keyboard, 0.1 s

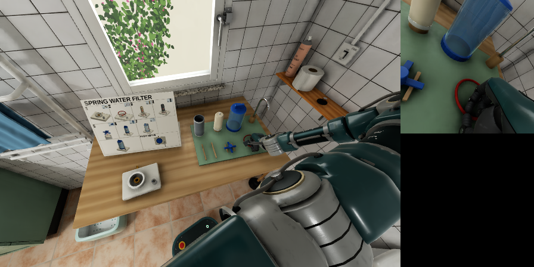R 289 651 391, 0 100 0, 7 0 100, 0, tips 18 37 106, 19 53 107, 7 44 66, -10 41 59, -21 41 53. Base. Head -31 53. Camera 658, 0 80 60, 100 0 0

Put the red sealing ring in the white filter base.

> a6 r11 s1 thumb 0 1 0 ring 0 1 -1
